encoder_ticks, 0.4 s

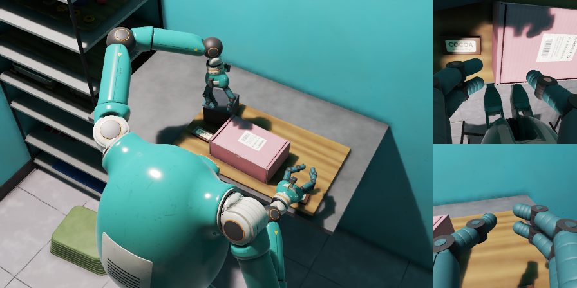R joints -7 29 -20 138 -45 -41 153, 428 -246 951, 100 -5 -1, -5 -100 -4, 18, tips 0 -18 146, 12 17 147, -12 17 147. L joints 117 62 -100 96 -57 70 -40, 474 132 1016, -8 -22 -97, 2 -98 22, 48, tips 0 33 146, 12 -33 147, -12 -32 146. Torso joints 470. Base. Camera -664 -615 2354, 55 37 -75, 56 -83 0
1974,2382,1822,3620,1532,1577,3789,18,0,-18,146,12,17,147,-12,17,147,3374,2748,913,3140,1402,2842,1590,48,0,33,146,12,-33,147,-12,-32,146,470,0,0,2048

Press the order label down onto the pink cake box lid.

1974,2382,1822,3620,1532,1576,3789,18,0,-18,146,12,17,146,-12,17,147,3375,2750,913,3139,1403,2846,1588,48,0,33,146,12,-32,147,-12,-32,146,470,0,0,2048
